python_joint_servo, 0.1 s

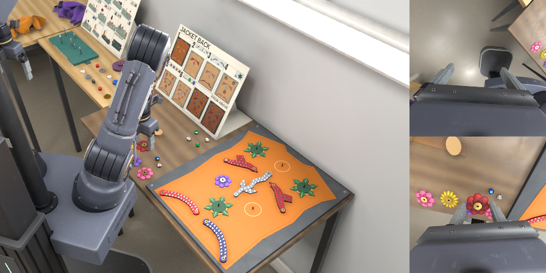R joints -5 21 3 133 -38 34 58, 317 -181 72, 0 1 -100, -29 -96 -1, 54. L joints -22 -4 -24 110 -22 75 5, 340 301 259, 0 0 -100, 0 -100 0, 110. Torso joints 501. Base. Camera -644 -695 1086, 71 21 -68, 29 -96 0
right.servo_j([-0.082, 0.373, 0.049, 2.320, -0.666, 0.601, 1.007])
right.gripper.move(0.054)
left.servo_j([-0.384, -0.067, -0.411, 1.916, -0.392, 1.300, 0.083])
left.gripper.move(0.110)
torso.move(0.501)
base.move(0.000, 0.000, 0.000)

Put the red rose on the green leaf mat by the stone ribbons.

right.servo_j([0.054, 0.270, 0.003, 2.388, -0.675, 0.576, 0.836])
right.gripper.move(0.044)
left.servo_j([-0.385, -0.066, -0.411, 1.915, -0.392, 1.300, 0.084])
